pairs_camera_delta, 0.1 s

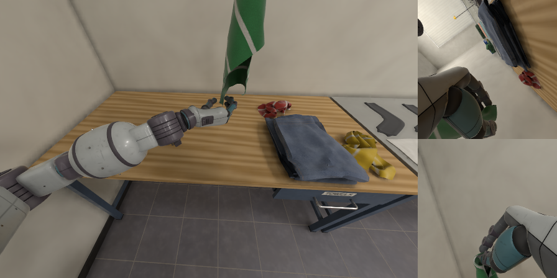R 117 -453 217, -85 13 51, 6 -94 34, 0, tips 21 47 153, 32 63 155, 5 58 153. L 45 -145 548, 26 -68 69, -97 -18 18, 29, tips 21 -33 153, 29 -83 154, 6 -81 154. Base. Head 5 45. Camera 1327, 0 -71 -71

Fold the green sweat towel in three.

R: position x=+0 y=+0 z=+0 grip=+1 thumb thumb_x=+4 thumb_y=+31 thumb_z=-13 index index_x=-3 index_y=-19 index_z=-9 middle middle_x=+2 middle_y=-7 middle_z=-4 | L: rotation rx=-0.1 ry=-0.1 rz=+0.1 grip=-6 thumb thumb_x=+0 thumb_y=-3 thumb_z=+0 index index_x=+0 index_y=+4 index_z=+0 middle middle_x=+0 middle_y=+5 middle_z=+0
